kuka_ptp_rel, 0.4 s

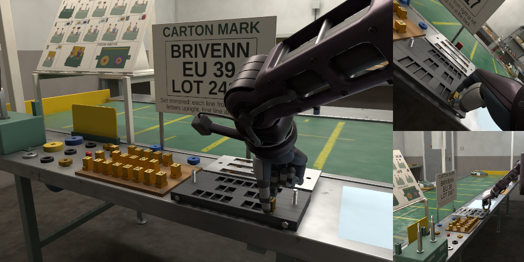R joints 75 78 -115 134 -164 56 -93, 377 -253 24, 1 0 -100, 100 -3 1, 6, tips 13 27 105, 13 53 106, 6 37 55, -8 35 49, -18 35 44. Torso joints 619. Base. Camera -54 -371 242, 84 48 -24, 49 -87 -1

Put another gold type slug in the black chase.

PTP_REL {A1 2.43, A2 1.62, A3 1.40, A4 2.29, A5 4.16, A6 1.48, A7 -2.99}
GRIP(18.8)
SET_thumb({thumb_x -0.1, thumb_y -8.1, thumb_z -0.7})
SET_index({index_x -1.2, index_y 7.2, index_z -1.0})
SET_middle({middle_x 0.0, middle_y 0.0, middle_z 4.1})
SET_ring({ring_x 0.0, ring_y 0.4, ring_z 2.7})
SET_little({little_x -0.2, little_y -1.1, little_z 2.9})
